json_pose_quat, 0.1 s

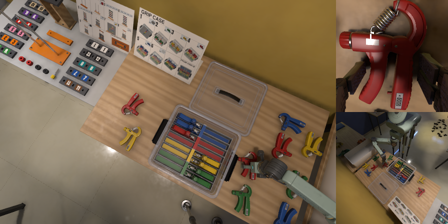R 575 71 23, -1 -1 -100, 40 -92 0, 76. Base. Camera 404 497 1090, 22 12 -97, 47 -88 0
{"arm": {"position": [0.575, 0.071, 0.023], "rotation": [0.001, 0.979, 0.206, -0.008], "gripper": 0.076}, "base": [0.000, 0.000, 0.000]}

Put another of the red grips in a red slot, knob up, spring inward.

{"arm": {"position": [0.575, 0.071, 0.024], "rotation": [0.005, 0.978, 0.206, -0.007], "gripper": 0.047}}
